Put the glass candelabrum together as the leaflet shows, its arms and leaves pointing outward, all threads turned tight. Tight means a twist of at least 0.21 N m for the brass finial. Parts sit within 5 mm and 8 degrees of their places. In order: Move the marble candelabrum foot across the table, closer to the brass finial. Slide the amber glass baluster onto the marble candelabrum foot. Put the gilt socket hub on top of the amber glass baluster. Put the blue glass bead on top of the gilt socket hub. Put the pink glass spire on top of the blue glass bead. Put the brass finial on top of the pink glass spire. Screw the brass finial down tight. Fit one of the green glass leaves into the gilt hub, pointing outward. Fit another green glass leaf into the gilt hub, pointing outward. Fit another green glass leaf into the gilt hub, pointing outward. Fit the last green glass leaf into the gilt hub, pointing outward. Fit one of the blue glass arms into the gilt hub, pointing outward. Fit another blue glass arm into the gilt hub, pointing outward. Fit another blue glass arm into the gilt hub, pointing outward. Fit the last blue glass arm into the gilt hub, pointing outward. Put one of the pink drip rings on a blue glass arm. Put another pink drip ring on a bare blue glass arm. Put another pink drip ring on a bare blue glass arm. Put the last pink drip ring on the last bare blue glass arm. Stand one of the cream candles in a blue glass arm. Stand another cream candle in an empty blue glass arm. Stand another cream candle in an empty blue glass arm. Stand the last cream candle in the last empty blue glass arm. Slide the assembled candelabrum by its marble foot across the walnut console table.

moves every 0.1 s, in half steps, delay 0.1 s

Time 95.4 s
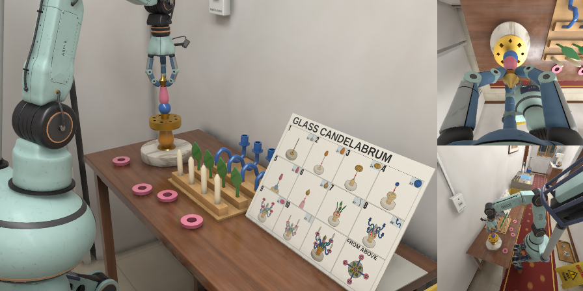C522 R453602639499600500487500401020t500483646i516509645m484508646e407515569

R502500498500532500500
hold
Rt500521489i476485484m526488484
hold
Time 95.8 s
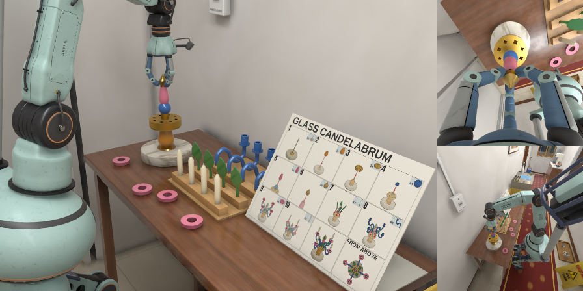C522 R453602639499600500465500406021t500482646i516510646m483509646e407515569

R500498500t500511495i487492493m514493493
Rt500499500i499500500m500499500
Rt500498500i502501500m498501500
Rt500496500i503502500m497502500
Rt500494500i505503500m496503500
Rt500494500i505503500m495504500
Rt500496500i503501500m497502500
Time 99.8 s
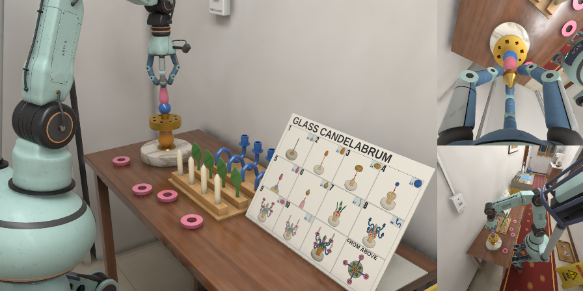C522 R453602638500600500424500435028t500479646i520511646m481511647e407515569

R500500500500492500500i497499500m504498500
Rt500504500i497498500m505498500
Rt500503499i496498499m505497498
Rt500511495i486492493m515492492
Rt500518490i477487486m524486484
R500500498500518500500t500520488i475486483m526485482
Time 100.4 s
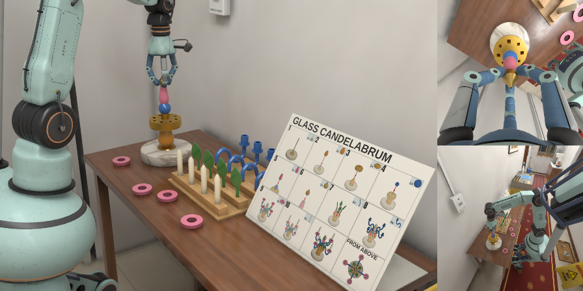C522 R453602638500600500426500432022t500482646i518510646m483510647e407515569

R500500498500550500500i476486484
R500500500500580500500t500519489
R500498500500602500500t500519490m524485484
R500498500500612500500
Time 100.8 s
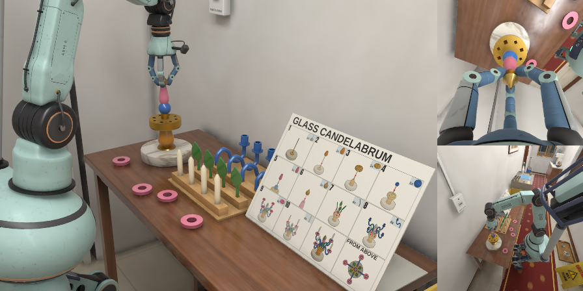C522 R453602638500600500404500471021t500483645i517509645m484510646e407515569

R500498500500614498500
R500498500500616498500
R500498500500614500500
R500498500500614500500
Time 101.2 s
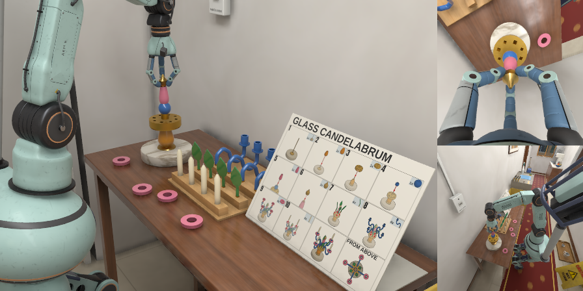C522 R453602638500600500410500544021t500483646i517509645m484510646e407515569

R500498500500616500500
R498498500500616500500
R498498500500616500500
R500498502500616498500
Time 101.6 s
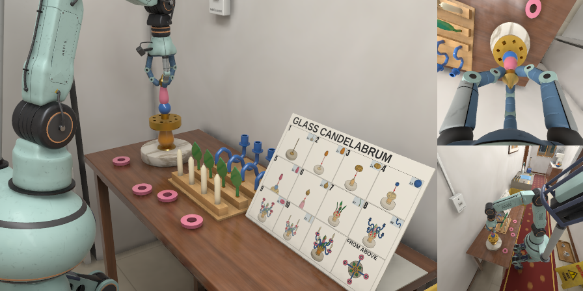C522 R453602638500600501475499597021t500483646i517509645m484509646e407515569

R500498502500616498500
R500498502500614500500i476487485m523484484
R500498502500614500500
R500498502500614500500
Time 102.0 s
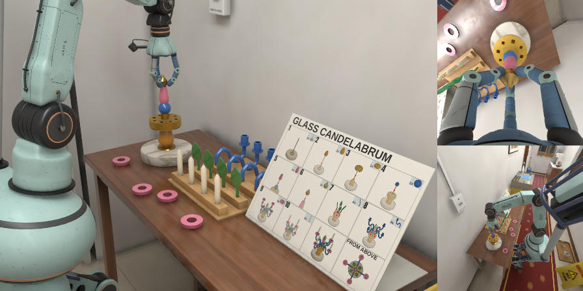C522 R453602638500600500566500575021t500482646i517509645m484509646e407515569

R500498502500614500500
R500498502500614498500
R500498502500614498500
R500498500500616500500
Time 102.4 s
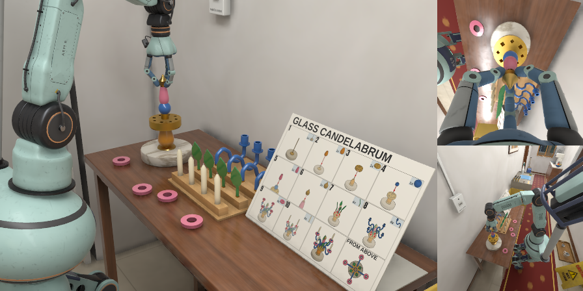C522 R453602638500600500600500499021t500482646i516509645m484509646e407515569

R502498500500616500500
R500498500500614498500
R500498500500614498500
R502498500500616500500
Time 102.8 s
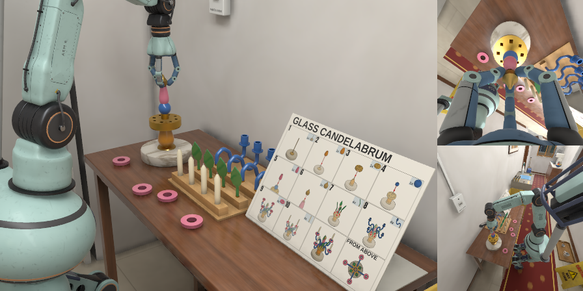C522 R453602638500600500564500423021t500482646i516509645m484509646e407515569

R502498500500614500500
R500500500500606498500
R500500500500596498500
R500498500500566500500t500520489i478486485
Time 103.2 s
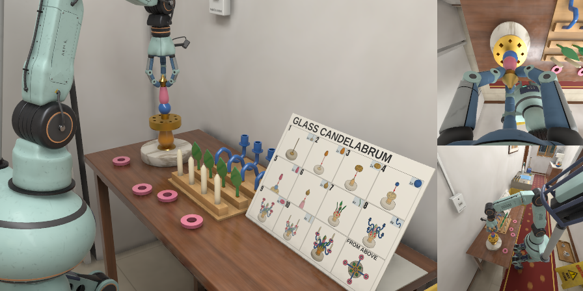C522 R453602638500600500487500401021t500482646i516509645m484509646e407515569

R500498500500530500500
hold
hold
hold
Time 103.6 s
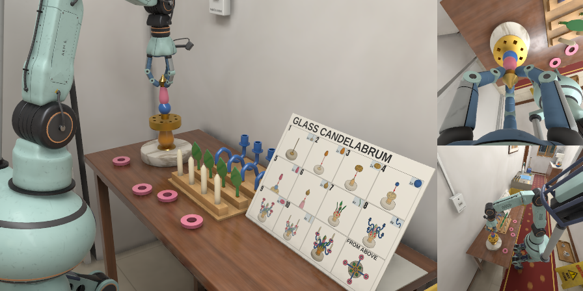C522 R453602638500600500466500406021t500482646i517509645m484509646e407515569

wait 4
Rt500510495i488492494m512491493
R502496500t500499500i499500500m501500500
Rt500498500i502501500m498501500
R500498500t500496500i503502500m497502500
Rt500496499i504502499m497502499
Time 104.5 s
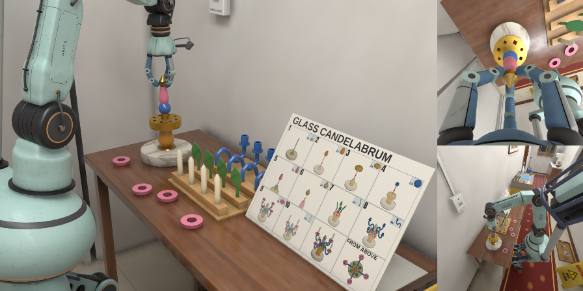C522 R453602638500600500466500406025t500480646i518510646m481510647e407515569

Rt500497500
Rt500497500i501501500m498501500
Rt500498501i501501501m498501501
hold
Rt500499501i501501501
R500500500500482500500t500499500m499501500
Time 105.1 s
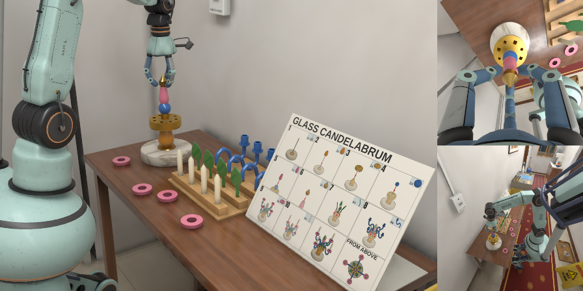C522 R453602638500600500466500406034t500475646i522512646m478512647e407515569

R500500500500450500500
R500500500500420502500
R500500500500400502500
R500500500500388500500
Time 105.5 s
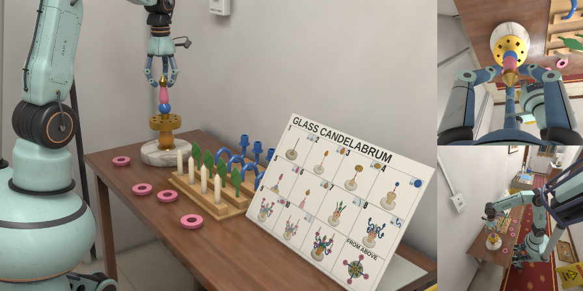C522 R453602638500600500510500400036t500474646i522513647m477513647e407515569

R500500500500386500500
R500500498500386500500
R500500500500384500500
R500500500500384500500
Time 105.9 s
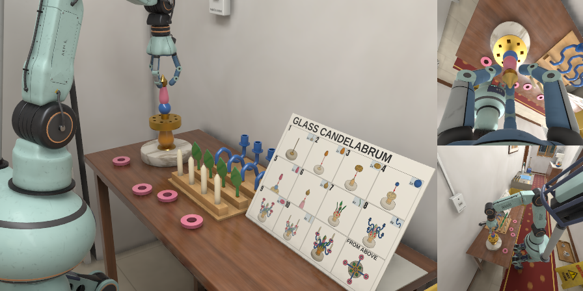C522 R453602638500600500582500442036t500474646i522513647m477513647e407515569

R500500500500386502500
R500500500500386502500
R500500500500384500500
R500500500500384500500
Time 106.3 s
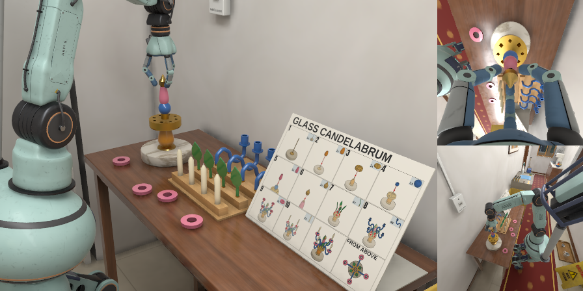C522 R453602638500600500599500514036t500474646i522513647m477513647e407515569

R500500500500386502500
R500500500500386502500
R500500500500384500500
R500500500500386500500
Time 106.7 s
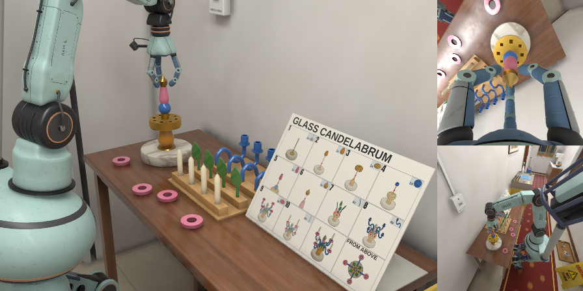C522 R453602638500600500553500585036t500474646i522513647m477513647e407515569

R500500500500386500500
R500500500500386500500
R500500500500384500500
R500500500500384502500
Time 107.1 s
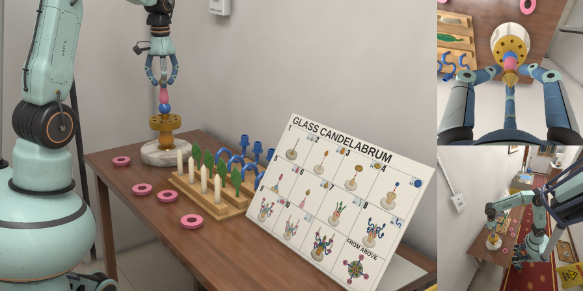C522 R453602638500600500460500592036t500474646i522513647m477513647e406515568

R500500500500384502500
R500500500500386500500
R500500500500384500500
R500500500500386500500
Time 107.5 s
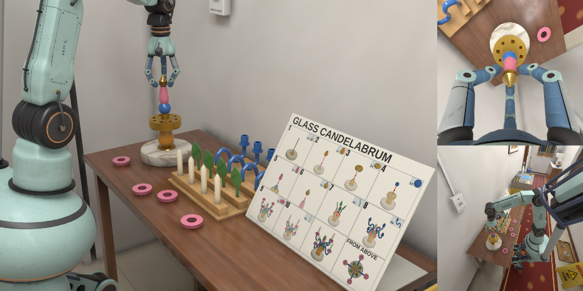C522 R453602638500600500404500528036t500474646i522513647m477513647e407515569

R500500500500386500500
R500500500500392500500t500505500i496497500m505497500
R500500500500406502500
R500500500500434502500i496497500
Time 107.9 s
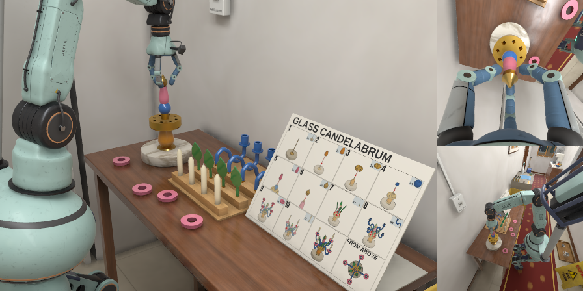C522 R453602638500600500414500449032t500476646i521512647m479512647e407515569

R500500500500470500500t500505500i495498500m505497500
Rt500505500i495498500m505497500
Rt500499500i495498500m502499500
Rt500507497i490494495m510494495
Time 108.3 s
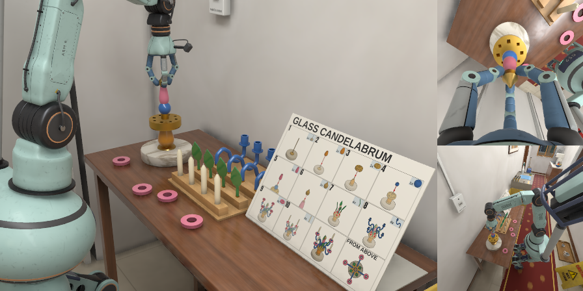C522 R453602638500600500426500432024t500479647i517510648m483510648e407515569

Rt500516492i481489488m520489488
Rt500523488i474485481m527485481
R500500500i475486483
R500500500500504500500t500521489
R500500500500532500500t500520489
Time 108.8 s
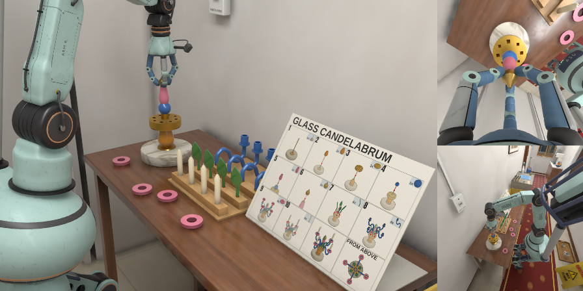C522 R453602638500600500426500433020t500481646i516508646m484509646e407515569

R500500500500566500500i475487483
R500500500500592500500t500514493i481492489m518488489
R500498500500608498500t500515493i480492489
R500498500500614498500t500517491i477491486m521486486
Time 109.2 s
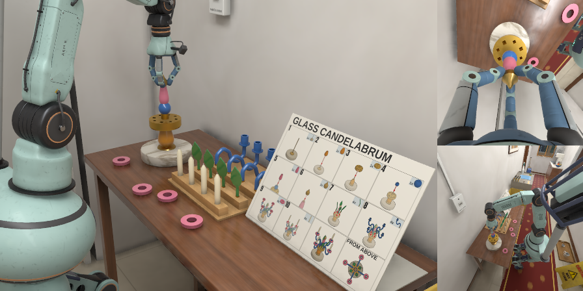C522 R453602638500600500402500480020t500482646i516508646m485510646e407515569

R500500500500614500500t500519490i475489484m523484484
R500500500500614500500t500520490i474488483m524483483
R500500500500616500500
R500500500500616500500
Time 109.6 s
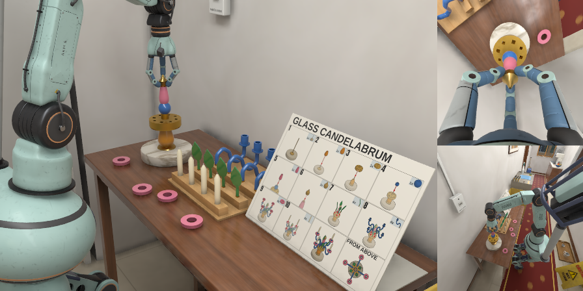C522 R453602638500600500415500553020t500482646i516508646m485509646e407515569

R500498500500616500500
R500498500498614498500
R502500500498614498500
R502500500500616500500
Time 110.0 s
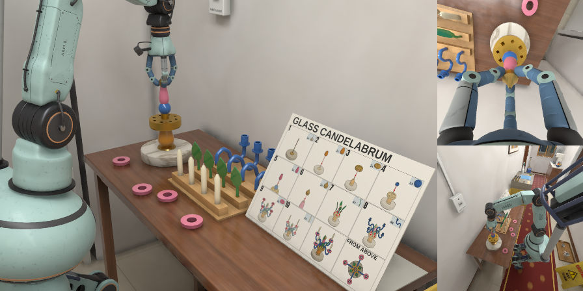C522 R453602638500600500485500599020t500482646i516508646m484509646e407515569

R502500500500614500500
R502500500500614500500i474489484
R500500500500616498500
R500500498500614498500
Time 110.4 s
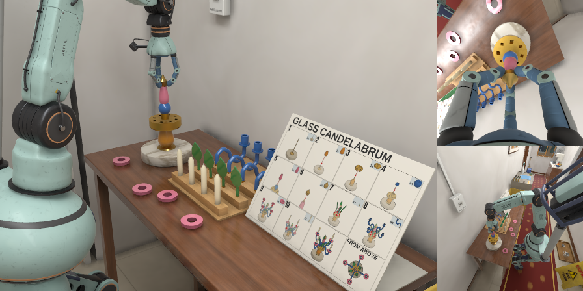C522 R453602638500600500566500575020t500481646i516508646m485509646e407515569

R502500498500614500500
R502500498500616500500
R500500498500614500500
R500500498500614500500t500520489i473490483m524483483
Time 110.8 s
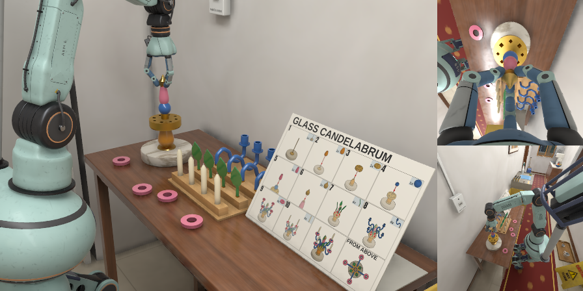C522 R453602638500600500600500499020t500482646i516508646m484509646e407515569

R500500498500616500500
R500500498498616498500
R500498498498616498500
R500500498500616500500
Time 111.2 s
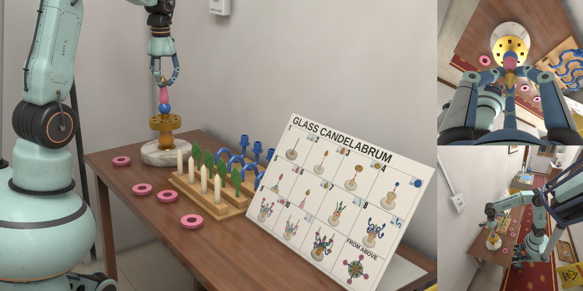C522 R453602638500600500564500423020t500482646i516508646m484509646e407515569

R500500498500614500500
R500498498500600500500
R500500498500582500500
R498500498500548500500
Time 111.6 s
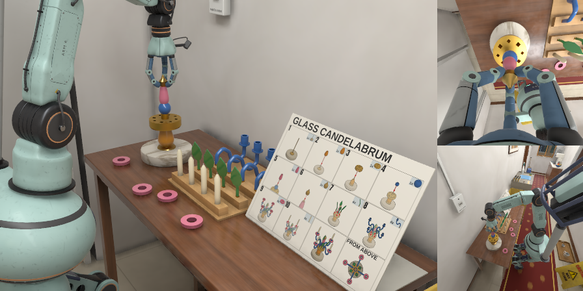C522 R453602638500600500487500401020t500482646i515508646m484509646e407515569

hold
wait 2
R500498500t500510495i486495493m513491493
R500498500500500500500t500501500i499500500m501500500
Rt500498500i502501500m498501500
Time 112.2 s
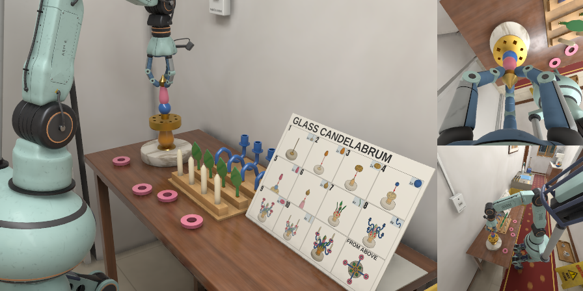C522 R453602638500600501466500406023t500480646i516509646m483510647e407515569

Rt500496500i503502500m497502500
Rt500494500i505503500m495503500
Rt500494500i505504500m495503500
Rt500497500m497502500
hold
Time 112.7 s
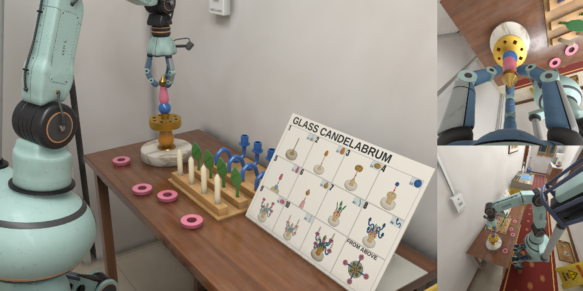C522 R453602638500600500466500406033t500475646i521511646m479512647e407515569

hold
hold
R500500500500482500500
R500500500500450500500
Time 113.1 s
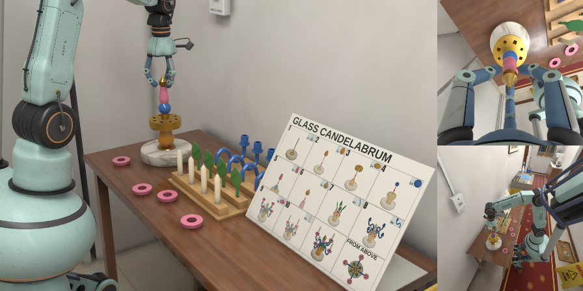C522 R453602638500600500471500404036t500474646i523513646m478513647e407515569

R500500500500420500500
R500500500500400500500
R500500500500390500500
R500500500500386500500
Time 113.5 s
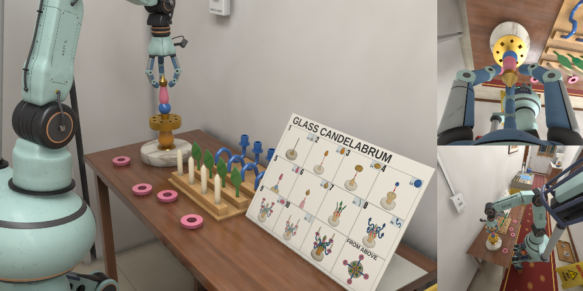C522 R453602638500600500541500409036t500474646i523513646m478513647e407515569

R500500500500386500500
R500500500500386502500
R500500500500384502500
R500502500500386500500
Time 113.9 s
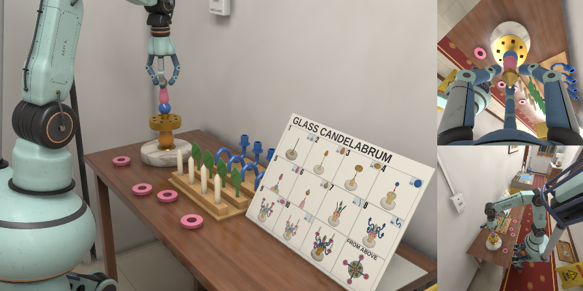C522 R453602638500600500596500471036t500474646i523513646m478513647e407515569

R500500500500384500500
R500500500500384500500
R500500500500384502500
R500500500500386502500
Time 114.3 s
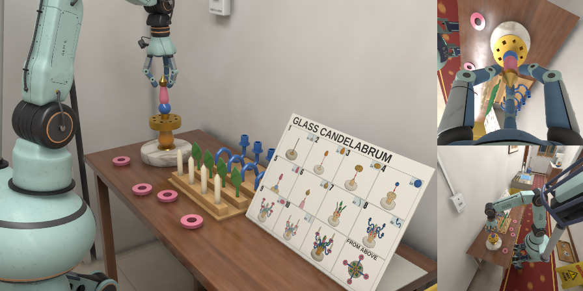C522 R453602638501600500589499545036t500474646i523513646m478513647e407515569

R500500500500386500500
R500500500500386500500
R500500500500386500500
R500500500500386502500
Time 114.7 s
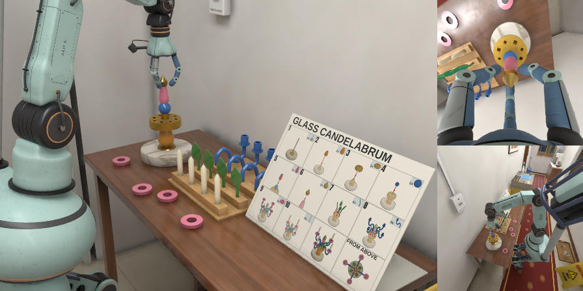C522 R453602638501600500513500599036t500474646i523513646m478513647e407515569

R500500500500386502500
R500500500500386500500
R500500500500384500500
R500500500500384500500
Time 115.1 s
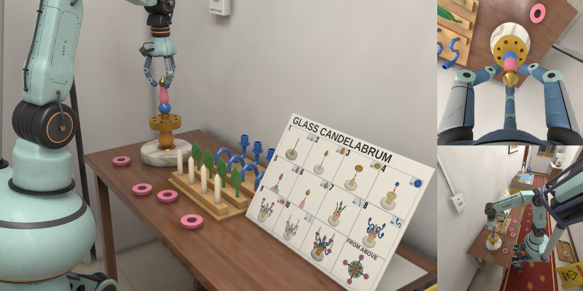C522 R453602638500600500433500574036t500474646i523513646m478513647e407515569

R500500500500386500500
R500500500500386500500
R500500500500384502500
R500500500500384502500
